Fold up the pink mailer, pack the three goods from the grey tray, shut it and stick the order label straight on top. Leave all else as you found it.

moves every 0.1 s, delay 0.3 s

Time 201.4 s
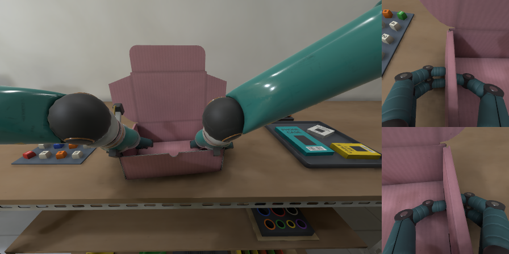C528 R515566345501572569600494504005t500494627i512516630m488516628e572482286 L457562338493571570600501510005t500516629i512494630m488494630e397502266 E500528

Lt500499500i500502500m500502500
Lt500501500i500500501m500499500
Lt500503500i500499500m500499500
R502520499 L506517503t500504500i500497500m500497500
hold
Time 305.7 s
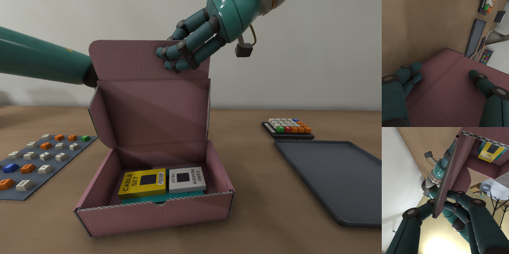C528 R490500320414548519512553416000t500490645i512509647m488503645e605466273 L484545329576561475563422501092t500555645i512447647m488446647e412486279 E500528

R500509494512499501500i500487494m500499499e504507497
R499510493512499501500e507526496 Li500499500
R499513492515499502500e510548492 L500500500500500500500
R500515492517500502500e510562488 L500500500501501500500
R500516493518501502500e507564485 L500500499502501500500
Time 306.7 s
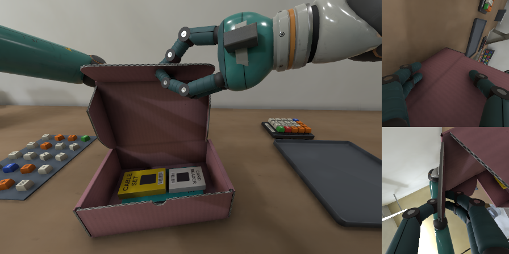C528 R491507312411522539506592461000t500490645i512506645m488505646e614489264 L485545328575561476563422499093t500556645i512446647m488446647e411486279 E500528

R501517496510501501500t500502500i500500499m500499500e495532480 L500500499503501500500m500499500
R501515497505501500500t500499500i500502500m500500499 L500500499
R501512498t500498499i500504500m500501499 L500500499502501500500
R502511498t500501499i500502501m500499499 L500500498503501500500
R502510497498501499500t500502499i500503501m500501500 L500500498503501500500
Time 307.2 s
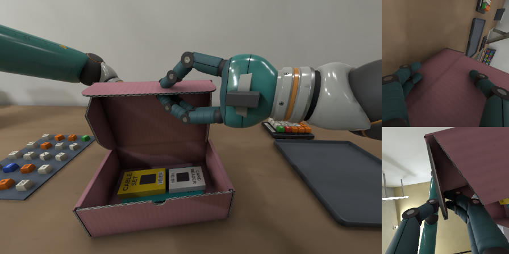C528 R492514308410507544501599488000t500488646i512504645m488507647e612513251 L485545328575563479563422494094t500556645i512445647m488445646e409485278 E500528

R503511497497501499500t500497499i500509501m500509501 L500500498503501501500t500501501i500499500
R503510498496501499500t500496499i500510501m500510501e500506493 L500500498503501501500
R503510498496501499500t500497498m500509500e500505494 L500500498503501500500t500502500
R502510496495500499500t500497498i500508500m500508500e501503495 L501501497503502500500
R502510496493500499500t500497498i500508500m500508500e501502496 L501501497504502500500
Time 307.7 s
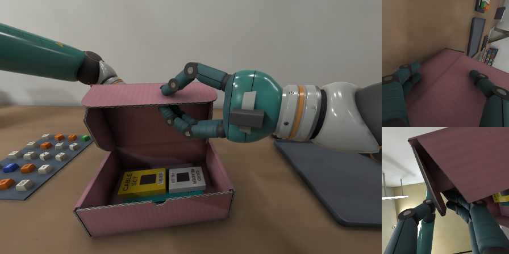C528 R493518305411507544502599487013t500480646i512511646m488511646e613517247 L485545327574564481563423489095t500556646i512445647m488444647e407484277 E500528

R502510496493501498500t500498498 L501500497504501500500
R502510496493501498500t500498498i500507500m500507500 L500501497504501500500t500501500i500499500m500499500
R502511495492501498500t500500499 L500501497504501501500
R503511494492502498500t500499499i500506500m500506500 L500501496504502501500
R503512492491503498500t500501500 L501501495505502501500
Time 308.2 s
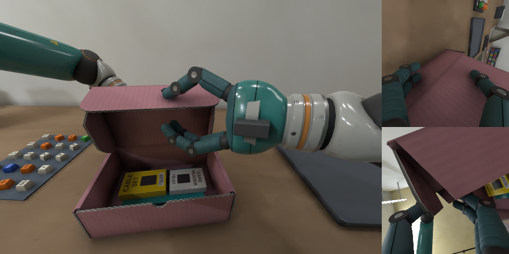C528 R494521302411512543503598479036t500469645i512522646m488522646e613519245 L485545326574565484563424484096t500558645i512444647m488444647e405483276 E500528

R503514491491504497500t500499500i500505500m500505500 L501501495506502501500
R503514490491505496500t500501500i500504500 L501502495507502501500t500499500
R503516489490505496500t500501500i500504500m500504500 L501502494508502501500
R503517488490504497500 L501503494508503502500
R503520487489503498500t500503500 L501504493508504503500e495491499
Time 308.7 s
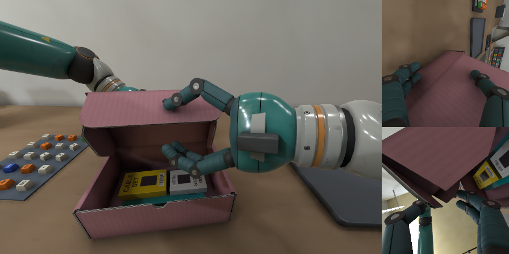C528 R494526297413521544505594466050t500462645i512530646m488530646e613522240 L485545325573568489564427477098t500559645i512444647m488444647e402481275 E500528

R504525485489502498500 L501504493510504504500t500498501
R504524487490501498500t500505500 L501504493509504504500
R503517495493501498500 Lt500497501
Rt500505500 L501503498502502501500
Rt500504501 L500503499t500498500
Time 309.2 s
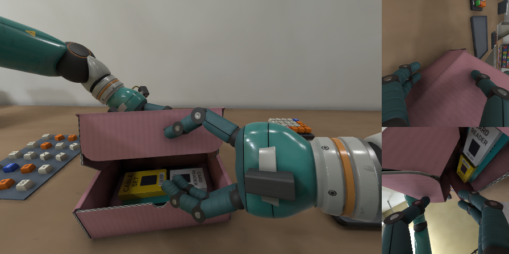C528 R495534288415530543507587452054t500461645i512533646m488533646e612528233 L485546324570571498566434464098t500559645i512444647m488444647e399478274 E500528

hold
Rt500501501
R501506503497502498500 L499503498501502501500t500499500m500501500
R501515498496505496500t500499500 L500505496505504504500t500496500i500503500m500504500
R502525493496508494500e480527469 L501507494508506508500t500491501i500507501m500508501
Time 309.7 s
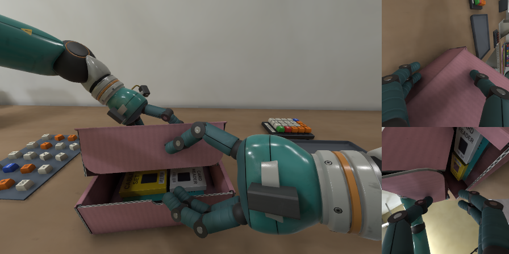C528 R496536287415532542507586449048t500467646i512533646m488533646e612529231 L486546323569572499566436462096t500557646i512444647m488444647e398477274 E500528

R503528493496507495500t500497500e480527464 L501507493508506509500t500487501i500510501m500510501
R503525496t500495501e486518470 L501507494508505508500
R503520494t500494501e491513474 L500509495508504508500t500489500i500504500
R505513492t500493501e494509475 L500510495508504509500t500489500i500502500m500508500
R512501492t500492501 L500512495509503511500t500491500m500505500
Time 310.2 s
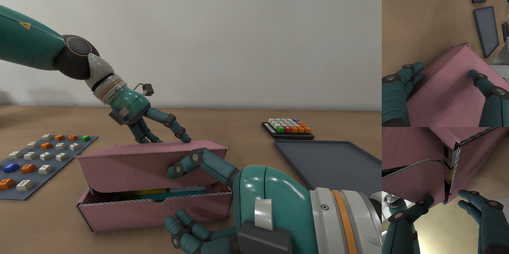C528 R496545283421539547508583445046t500470645i512533646m488533646e607537221 L486547322563578503569446451088t500555646i512451648m488447647e399473275 E500528

R518491496t500491501 L500511495510502512500i500501499m500505500
R514494498 L500509496507501508500t500494500i500500499m500503500
Rt500502500 Lt500498500i500498499m500502500
R500500500 Lt500497500i500499500m500503500
Rt500504499
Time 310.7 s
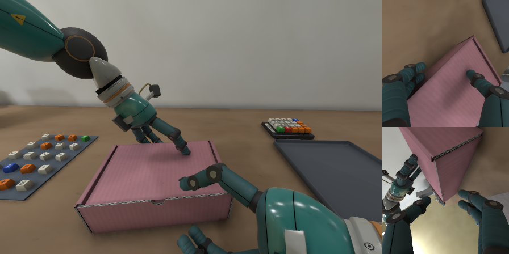C528 R502547279421539547508583445053t500462646i512533646m488533646e608538210 L487550320551585513573465441080t500550646i512454647m488451647e404463277 E500528

Lt500497500m500502500
Rt500501500
R500500499 Lt500498500i500499500
R500499498
hold
Lm500501500
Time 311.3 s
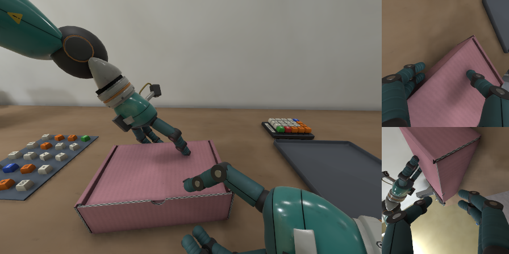C528 R502547279421540547508583444050t500465645i512533646m488533646e609538210 L487550320550585514573466441081t500550645i512453647m488452647e405462277 E500528

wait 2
R512499504495495499500t500501500 L497499501499500501500
R523498508489490499500t500505499i500497500m500497500 L495492503497500499500t500500501i500498500m500499500
R528496511487488499500t500503500i500498500m500498500e547435551 L495486506496500497500t500503501i500495500m500497500
R529496512487488497500t500505499i500496500m500497500 L495482505497500497500t500505500i500494500m500495500
R533493515490488493500t500504500i500496500m500496500e526438537 L489474503t500504500
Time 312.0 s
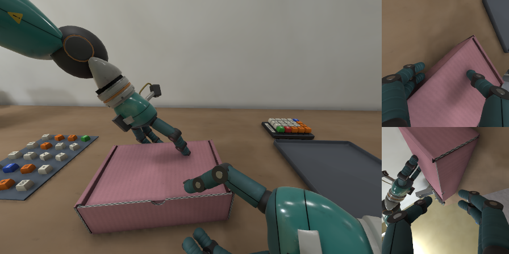C528 R504546279420541544510581442050t500466646i512533646m488533646e612535212 L486550320550585513573466441081t500550645i512453647m488452647e405462277 E500528

R533491516492487491500t500505500i500495500m500495500e513459523 L484466501
R532486515495484487500i500495500e505469521 L487467502499497495500t500489500i500509500m500509500
R532481516501481481500t500504500i500495500m500496500 L496476505498493485500t500485500i500511500m500511500
R532479518505480476500i500498500m500498500 L502488509497488477500t500488500i500511500m500511500
R532479519506481474500t500509498i500494499m500494499 L506493513496486474500i500511500m500512500
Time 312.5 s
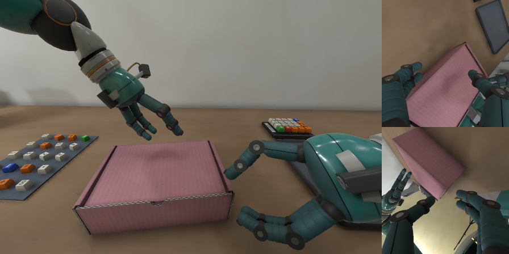C528 R521543286418555517531566432038t500472645i512528646m488528646e629504233 L481537322553584510572461443090t500554646i512447647m488447647e398459273 E500528

R532478519506481474500t500502500i500499500m500499500 L507494514496484473500i500512500m500512500
R533478519507480474500t500506499i500494499m500495499 L507494514496481474500t500498500i500512500m500512500
R532478518507480474500t500496502i500501501m500500501 L505495514495480476500t500491500i500512500m500512500
R531479518507480475500t500496501 L504495515494480476500t500488500i500507500m500505500
R532479518506480475500 L502497516493478477500t500488500i500506500m500506500
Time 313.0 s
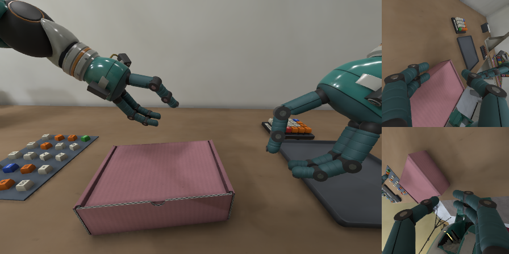C528 R539532295446584497576548456025t500480644i512522646m488523646e628486248 L483529327578559520561432460060t500541646i512463647m488464647e387471266 E500528

R532479517506481474500m500501500 L500498516492476480500t500498499i500503499m500503499
R524483513505485480500i500501500 L500498516492476482500t500494498i500508498m500509498
R511492506503493490500 L498499516491476482500t500497499i500502499m500502499
L498500516490475483500t500491498i500505499m500504499
R500501500 L497502515488474486500t500499501i500499501m500498501e508509505
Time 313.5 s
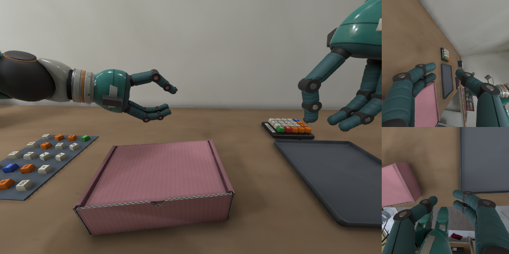C528 R557521304491600498599509494029t500476646i512522647m488523647e621473260 L485525336583528549537408490037t500528646i512475647m488475647e384490259 E500528

L496503515486474488500t500498500i500502500m500502500e511505509
L494506515486474489500t500494499i500506499m500506499e514505511
L494506514485475491500t500500501i500499501m500499501e517502513
L494508512483475493500t500502501i500497501m500497501
L493508511481475495500
